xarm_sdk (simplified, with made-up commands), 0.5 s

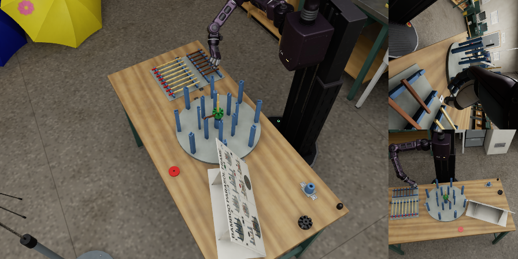R 403 -269 87, 48 12 -87, -25 97 0, 15, tips 13 25 105, 20 53 106, 5 53 106, -8 34 55, -18 33 50. Base. Camera 798 999 1310, -12 -58 -81, -96 28 -6
arm.set_servo_cartesian([402.6, -268.5, 86.6, 179.9, 29.4, -165.8])
arm.set_gripper_position(161)
arm.move_thumb(12.7, 25.1, 104.8)
arm.move_index(19.9, 53.1, 105.5)
arm.move_middle(5.0, 52.8, 105.8)
arm.move_ring(-8.1, 33.7, 55.2)
arm.move_little(-17.9, 32.9, 50.1)
base.move(0.0, 0.0, 0.0)

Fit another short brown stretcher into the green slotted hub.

arm.set_servo_cartesian([394.1, -294.7, 51.9, 180.2, 30.3, -167.1])
arm.set_gripper_position(164)
arm.move_thumb(12.7, 25.2, 104.8)
arm.move_index(19.9, 53.2, 105.5)
arm.move_middle(5.0, 52.9, 105.8)
arm.move_little(-17.7, 32.9, 50.2)
base.move(0.1, 0.1, 0.0)
